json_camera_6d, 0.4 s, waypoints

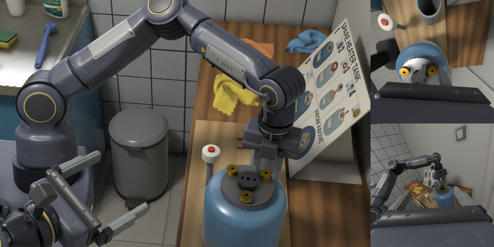R -109 95 799, 70 -35 63, 67 64 -39, 110. L 174 101 1093, -2 75 66, 95 23 -23, 30. Base. Camera 1773, 2 -75 -66
{"right": {"position": [-0.109, 0.095, 0.799], "rotation": [0.265, -0.688, -0.676, 0.668, 0.637, -0.386], "gripper": 0.110}, "left": {"position": [0.174, 0.101, 1.093], "rotation": [0.320, -0.619, 0.717, 0.947, 0.225, -0.228], "gripper": 0.030}, "base": [0.000, 0.000, 0.000]}

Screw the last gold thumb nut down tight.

{"right": {"position": [-0.109, 0.095, 0.799], "rotation": [0.265, -0.688, -0.676, 0.668, 0.636, -0.386], "gripper": 0.110}, "left": {"position": [0.177, 0.103, 1.092], "rotation": [0.781, -0.399, 0.480, 0.624, 0.526, -0.578], "gripper": 0.021}, "base": [0.000, 0.000, 0.000]}
